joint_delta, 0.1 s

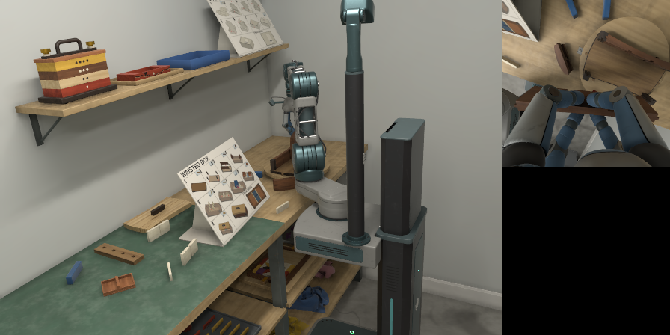R joints 29 27 -3 98 0 85 58, 378 -339 237, 0 1 -100, -41 -91 0, 20, tips 0 -18 156, 15 0 155, 0 21 157, -17 0 156. Torso joints 577. Base. Camera -485 1410 817, 50 -79 -35, -86 -51 -9

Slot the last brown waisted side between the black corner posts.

R528508598416501481573485t500530481i462500468m500455466r541500466 B500500500
